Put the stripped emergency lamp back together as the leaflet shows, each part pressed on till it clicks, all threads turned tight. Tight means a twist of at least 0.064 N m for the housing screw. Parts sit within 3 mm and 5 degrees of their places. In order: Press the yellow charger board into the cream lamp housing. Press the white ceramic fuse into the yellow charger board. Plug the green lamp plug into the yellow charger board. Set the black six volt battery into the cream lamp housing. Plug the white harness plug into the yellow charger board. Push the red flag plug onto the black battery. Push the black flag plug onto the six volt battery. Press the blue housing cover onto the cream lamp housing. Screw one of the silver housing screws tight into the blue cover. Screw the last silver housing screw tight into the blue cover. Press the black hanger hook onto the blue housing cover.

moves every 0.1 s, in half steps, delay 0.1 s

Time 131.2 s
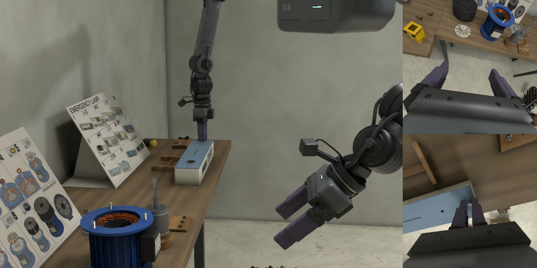C513 R499621745500600500506500600015e513477748 L533591466430569519516489598094e638511492

R500500500500392500500
R502500501500390500500
R500500500500390500500
R498498499500392500500
R500498500500392500500
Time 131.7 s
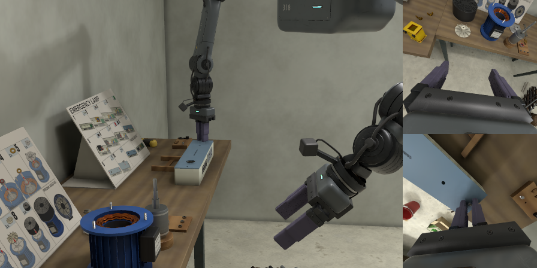C513 R499621745500600500417500556015e513476748 L533591466430569519516489598094e638511492

R500500500500398500485
R500502500500436500500
R500500500
hold
R500500500500500500500
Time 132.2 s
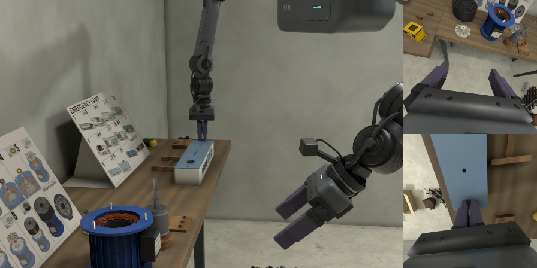C513 R499621745500600500401500510008e513476748 L533591466430569519516489598094e638511492

hold
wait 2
R500500500500550500500
R500500500500600500500
R500500500500616500500
R500500500500618500500
